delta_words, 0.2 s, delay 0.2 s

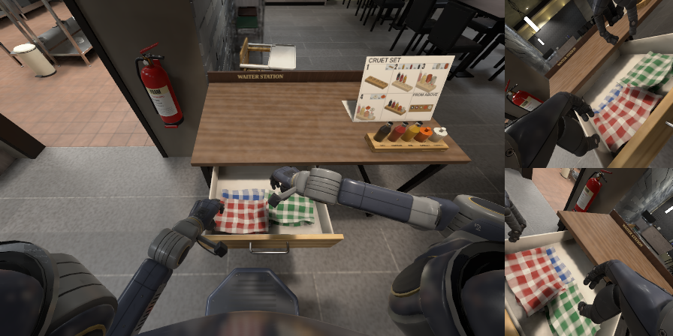R 94 553 296, 0 100 0, -41 0 91, 32, tips 15 23 124, 24 71 126, 7 70 125, -10 40 66, -21 40 59. L -124 611 226, 4 99 17, -28 17 -94, 32, tips 15 -23 124, 24 -70 126, 6 -70 126, -10 -40 66, -21 -39 59. Base. Head 0 54. Camera 1452, 0 81 58, 100 0 0

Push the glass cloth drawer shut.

R right 39 up 29 away 18 tipaway 0 close 1t500500500i500500500m500500500r500500500l500500500 L right 6 up 10 near 20 tipaway 5 ccw 4 tipright 1 open 1t500500500i500499500m500499499r500500499l500500500 B500500500
